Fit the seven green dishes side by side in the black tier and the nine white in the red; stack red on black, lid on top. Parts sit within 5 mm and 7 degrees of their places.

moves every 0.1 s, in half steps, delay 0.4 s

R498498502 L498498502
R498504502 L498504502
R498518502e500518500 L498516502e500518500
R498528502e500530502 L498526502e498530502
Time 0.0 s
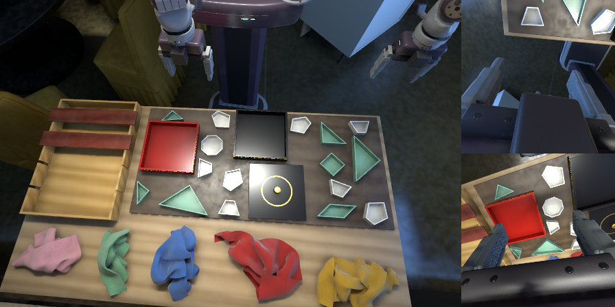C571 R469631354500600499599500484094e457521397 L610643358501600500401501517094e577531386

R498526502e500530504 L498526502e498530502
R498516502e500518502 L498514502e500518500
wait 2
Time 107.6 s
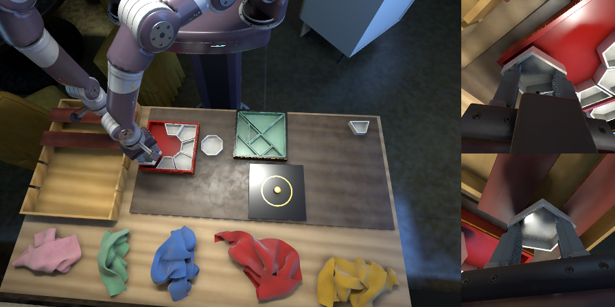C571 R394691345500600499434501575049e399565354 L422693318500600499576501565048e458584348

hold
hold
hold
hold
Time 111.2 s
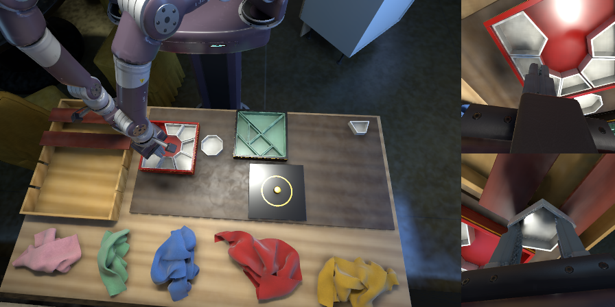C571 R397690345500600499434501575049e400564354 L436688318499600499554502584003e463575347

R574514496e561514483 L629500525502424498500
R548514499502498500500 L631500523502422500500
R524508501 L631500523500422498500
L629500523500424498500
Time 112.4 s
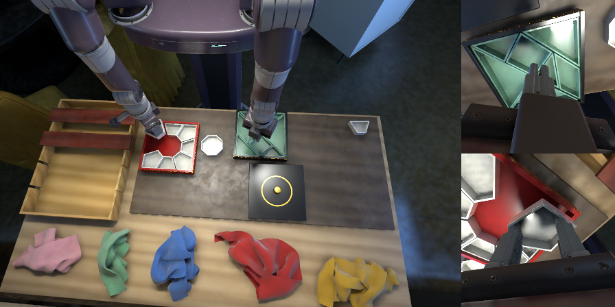C571 R425693342500600499434501575048e425566351 L520688331499600500409499541003e517561332

L625500521500424498500
L625500521502424498500
L625498521500424498500
L625500525500422498500
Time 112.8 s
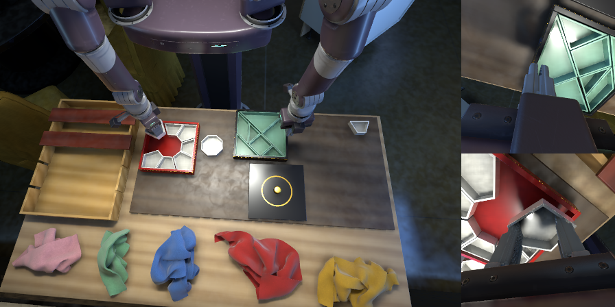C571 R425693342500600499434500575048e425566351 L548688336500600499401500484003e544561338

L627502527500422498500
L629500525502424498500
L629502523502424498500
L619506522500428498500
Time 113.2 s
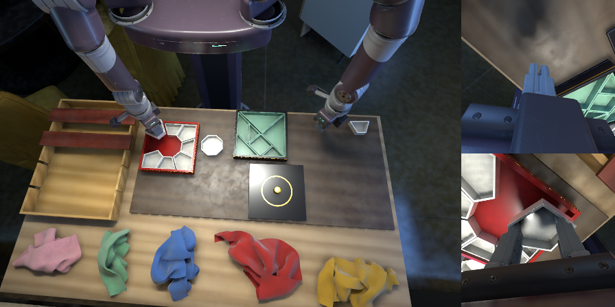C571 R426693342500600499434500575049e425566352 L576688340499600500426499433003e565562349

L575504514500456498500
L526500505500484498500
hold
L498496502
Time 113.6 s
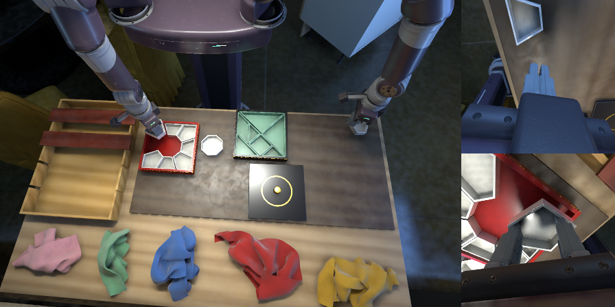C571 R426693342500600499434500575049e425566352 L603689345499600500474500404003e579567359

hold
hold
L522508505500488498500
Re501498484 L540512508500476498500e506516504
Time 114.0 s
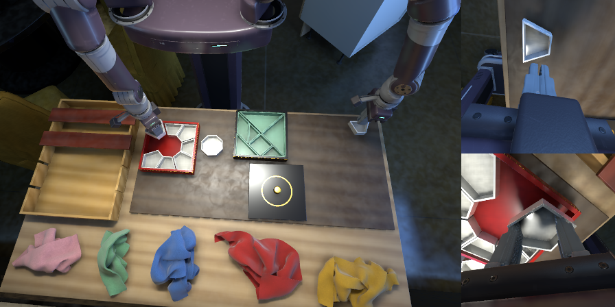C571 R425693342500600499434500575049e425566352 L610689346499600500487500401003e583570362

L528508508500482498500
L508502502
hold
hold
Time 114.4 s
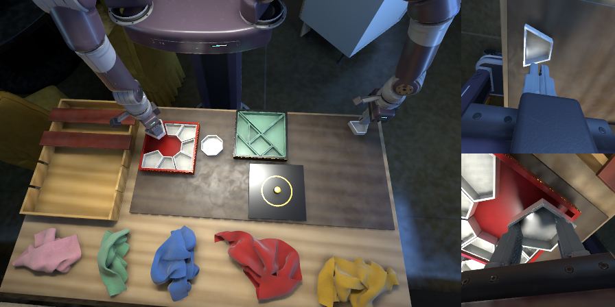C571 R426693342500600499434501575049e425566352 L613690347500600500493500400003e583571363

R498498502
hold
hold
L496498502
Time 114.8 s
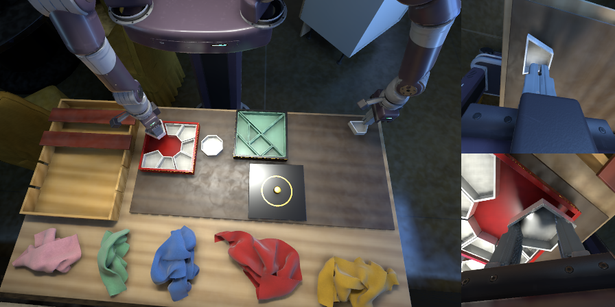C571 R426693342500600499434500575049e425566350 L616691347501600500498500400003e585573364

hold
hold
hold
R498506502500502500500 L500512502
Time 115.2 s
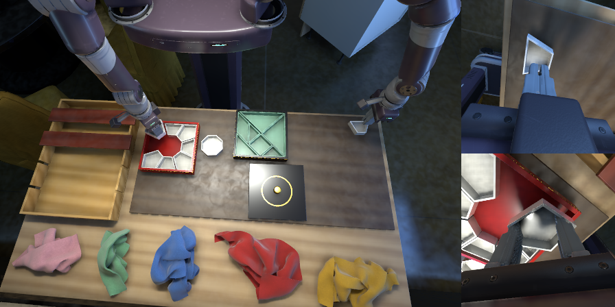C571 R426693342500600499434500575049e425566350 L615691347501600500498500400003e585573364

R496516504 L500526502
R496522504 L498530502
R498524502e503524484 L498528502
R498524506e503524480 L498528502
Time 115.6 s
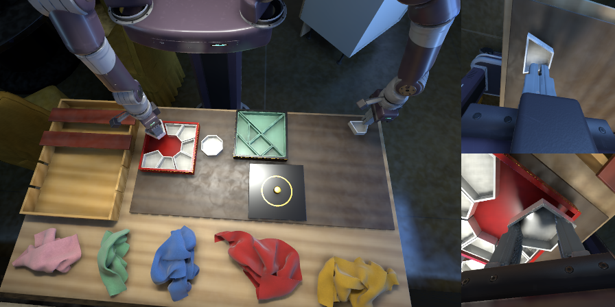C571 R426693342500600499434500575049e425566350 L615691347501600500498500400003e584573363

R498524508e503524480 L498530502
R498522508e501522488 L498524502e502518496
R497518510 L500518502
R498510506 L498514502
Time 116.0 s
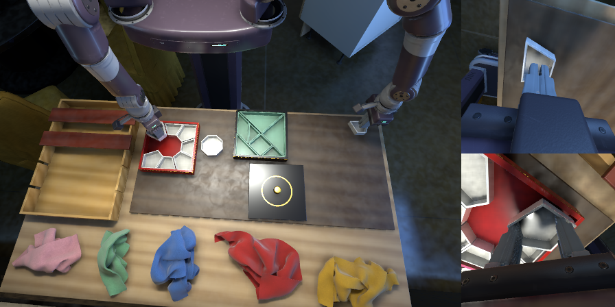C571 R425698342500600500434500575049e425571347 L615698347501600500498500400003e586579363

R498506504500502500490 L498510502500500500522
R498502504500500500490 L498504502
R498500502500500500490
R498498500500500500488
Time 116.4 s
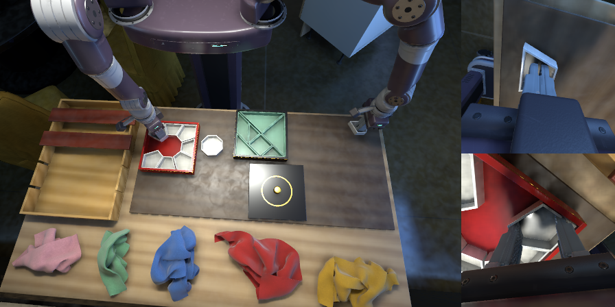C571 R425703343500600499434500575049e425576344 L615704347501600500498500400003e587584362

L498498502498500500505
R500490502 L498492502
R500478502 L498482502500500500508
R498462502 L500464502
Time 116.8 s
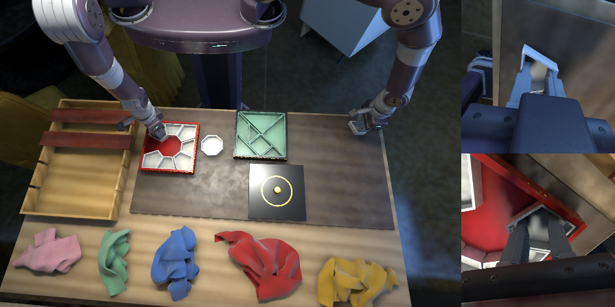C571 R425703343500600499434500576026e425576344 L615705347501600500498500400022e587586362

R494448504 L496450502500502500500
R475444513500504500500 L474442499500516500500
R451448525500510500500 L448442497500536500500
R418468540500514500500 L412456493500562500500
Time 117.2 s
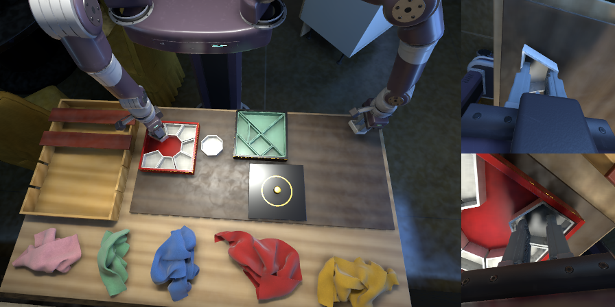C571 R425700343500600500434500575027e425574345 L615703347500600500498500400024e587585362

R393490552502518500500 L382472492500582500500
R383504558502522500500 L368486489500590500500
R387510558500522500500 L368494489500590502500
R413512545500516502500 L370500491502590502500
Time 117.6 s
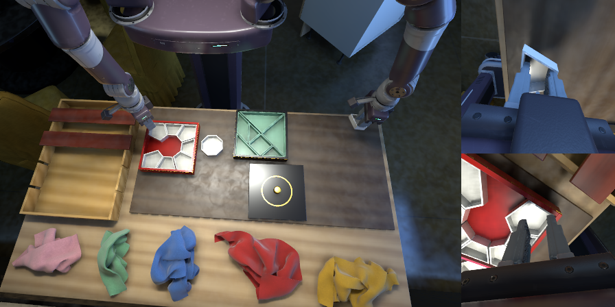C571 R415688348500600499439501579027e415562351 L605691346501600500471500404024e581569361

R444514531502510504500e467508518 L372500491502592502500e437492445
R473508517e481510515 L374500491500592502500e425494442
R492502506e488504503 L372500491500592500500e413500439
Re498502498 L370500489500592502500
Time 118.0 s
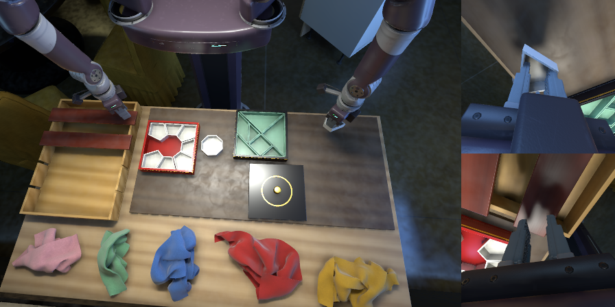C571 R393690359501600499450501587027e395562358 L580689344501600499423500436024e572564354

L370500491500592502500
L372500491500592502500
L372498491500592502500
L370498489500590504500
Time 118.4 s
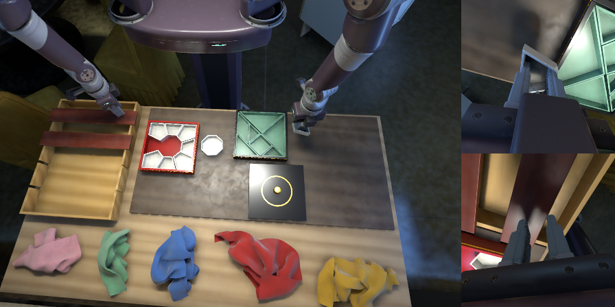C571 R388691361499600500453500588027e388564362 L552689341501600500400501500024e555563342

L370500489500590504500
L372500489500592504500
L372500489502592504500
L372500489502592502500
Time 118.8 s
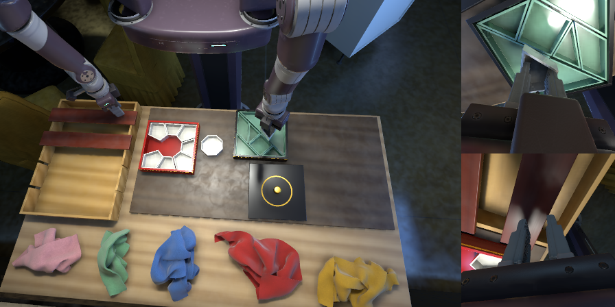C571 R388691361499600500453499588027e389564362 L524689339501600500423501564024e527563332

L374500489500590502500
L382498488500584504500
L394498488500578502500
L394500488500578502500
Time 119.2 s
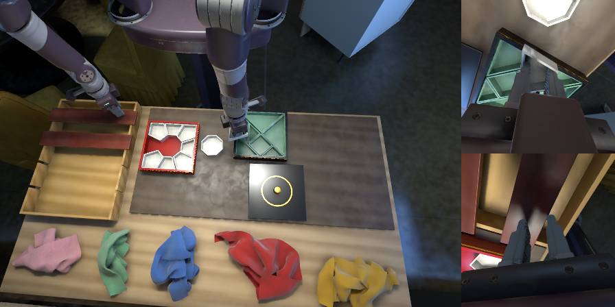C571 R388691361499600500453499588027e389564362 L495689337501600501481500598024e498563334

L384502492500584502500
L372500491500590502500
L368498489500592502500
L370500489502592502500
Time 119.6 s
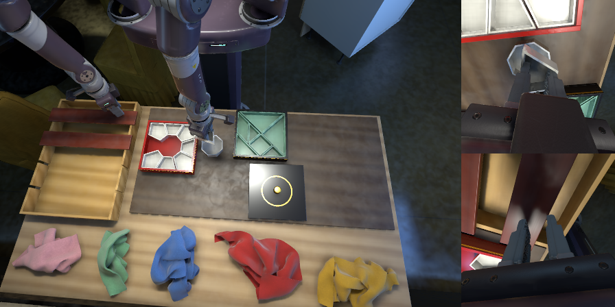C571 R388691361499600500453500588027e389564362 L470689334501600500542499591024e478563343

L370506489502590504500
L388510490500578504500
L420512494500558502500
L454510498500534502500
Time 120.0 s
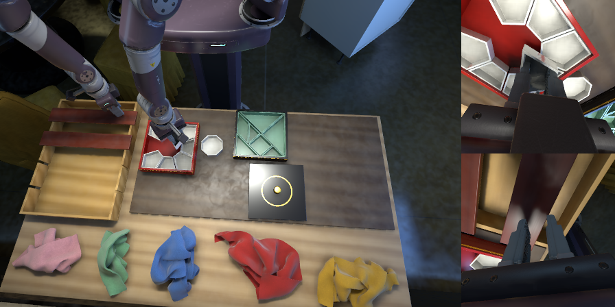C571 R388691361499600500453500588027e389564362 L439689332502600500593498537024e461570351

L480506499500514504500
hold
hold
hold
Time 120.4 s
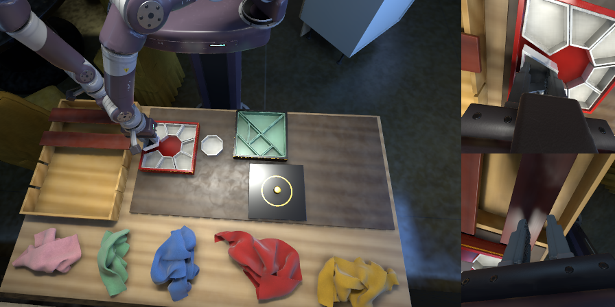C571 R388691361499600500453500588027e389564362 L422692330502600500600498495024e455578354

hold
hold
L504498500
hold
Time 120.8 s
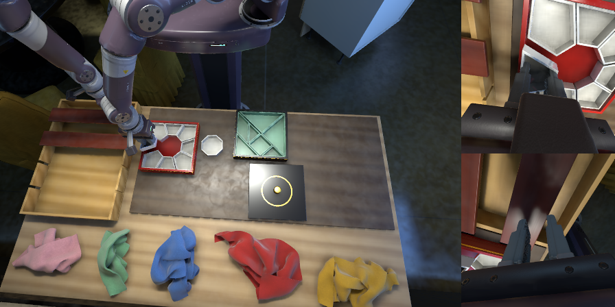C571 R388691361499600500453500588027e389564362 L420692330501600500600499492024e455580354

hold
hold
hold
hold
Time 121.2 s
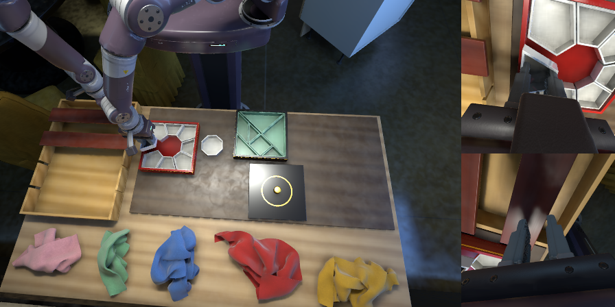C571 R388691361499600500453500588027e389564362 L420692330501600500600499492024e455580354

hold
hold
hold
hold
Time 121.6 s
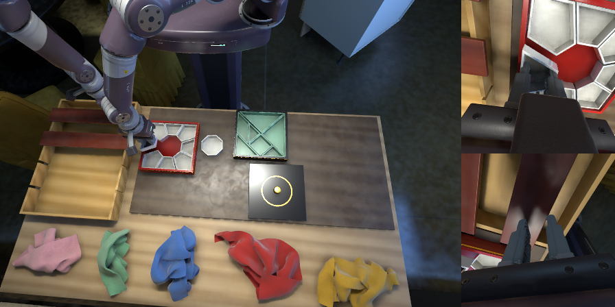C571 R388691361499600500453500588027e389564362 L420692330501600500600499492024e455580354

hold
hold
hold
hold
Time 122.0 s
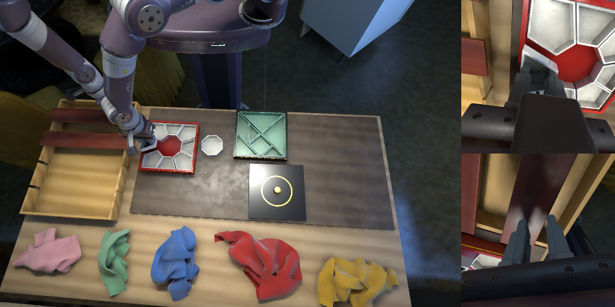C571 R388691361499600500453500588027e389564362 L420692330501600500600499492024e455580354

L502498502
L502504502498500502500
L504510502498502504500
L504518500
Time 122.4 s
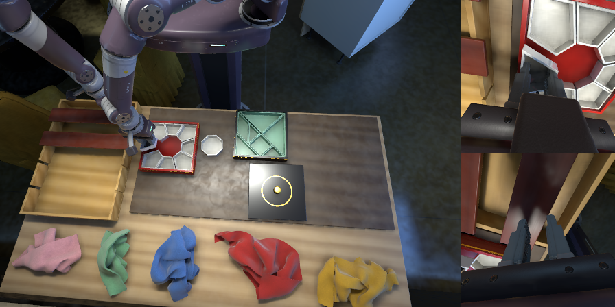C571 R388691361499600500453500588027e389564362 L420692330501600500600499492024e455580354

L502524500
L502526502
L502524502
L502520502
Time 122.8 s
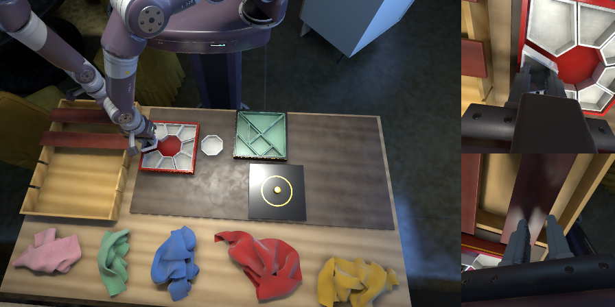C571 R388691361499600500453500588027e389564362 L421695330499600499600501491024e455581354

L500516502
L502510502
L502506500498500500490
L502502500500500500490
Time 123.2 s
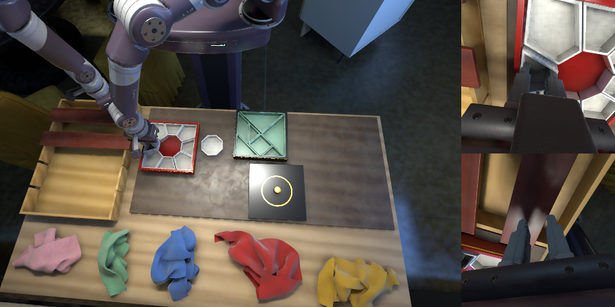C571 R388691361499600500453500588027e389564362 L421700330499600499600501491024e454586354

L502498502500500502492
hold
hold
L502490502
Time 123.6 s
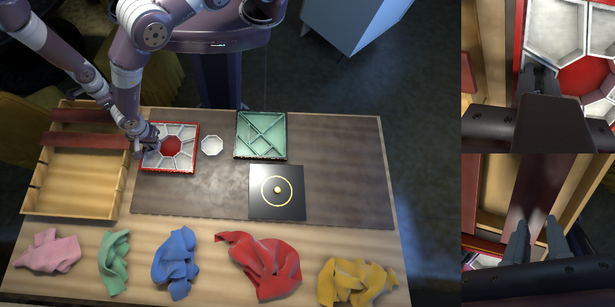C571 R388691361499600500453500588027e389564362 L420702330499600499600501491014e454588354

L502478502
L502462502
L506450502500498498534
L526444501500488498500
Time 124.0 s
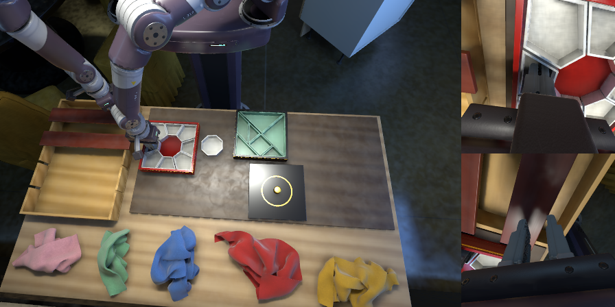C571 R388691361499600500453500588027e389564362 L420702330498600499600501491003e454588354

L554446501502476498500
L590464503502460500500
L620488503502446500500
L632498503500440498500
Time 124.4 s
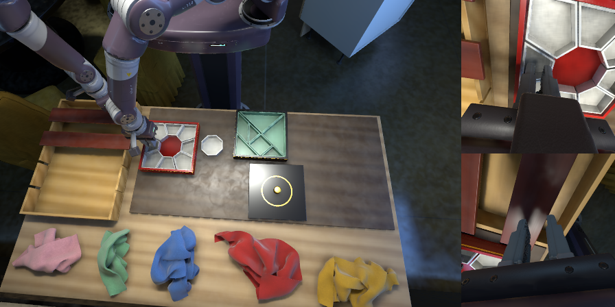C571 R388691361499600500453500588027e389564362 L423692330499600499600501495037e456578354

L634500503500440498500
L634502503500440498500
L628508505500442498500
L600512505500454498500
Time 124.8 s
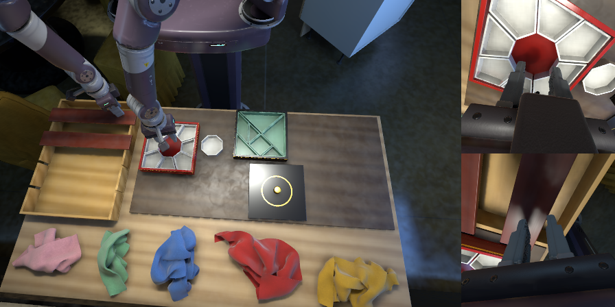C571 R388691361499600500453500588027e389564362 L442688330499600499597502526037e463568351

L568514504500470498500
L534510502500484498500
Le503502488
L500498500500500500500
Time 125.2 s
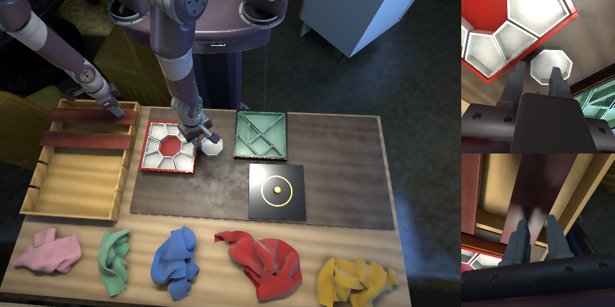C571 R388691361499600500453500588027e389564362 L469689330499600499577501564037e477564343

hold
L502498500
hold
hold
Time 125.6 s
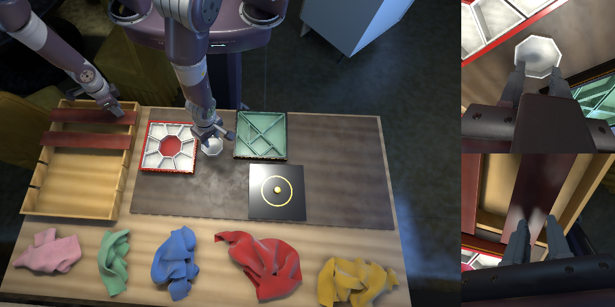C571 R388691361499600500453500588027e389564362 L476691330500600499570501572037e481565340

L502522500
L502546500
L502556502
L502552502
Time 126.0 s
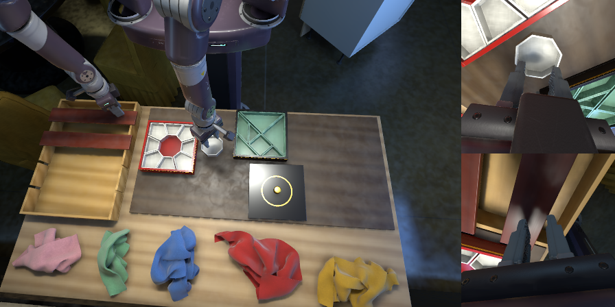C571 R388691361499600500453500588027e389564362 L476691330500600499570501571037e482565340

L502538502
L502522502498500500519
L502510502
Le509506515
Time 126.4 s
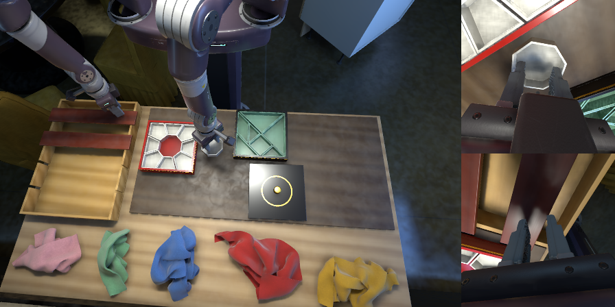C571 R388691361499600500453500588027e389564362 L475701330500600500570500571037e480573338

Le509502515
L504498502500500500505
L504492502
L502484502500500500508
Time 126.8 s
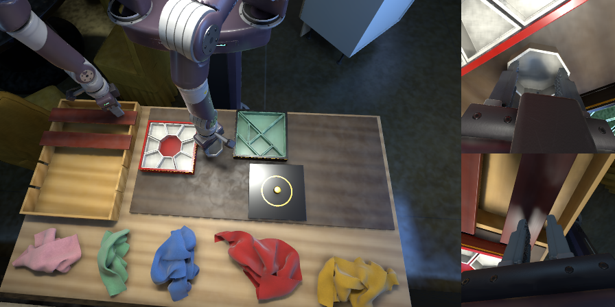C571 R388691361499600500453500588027e389564362 L475705330500600499570501571054e480579337

L500468502e505472512
L502456502e509460515
L502450500
L498450500
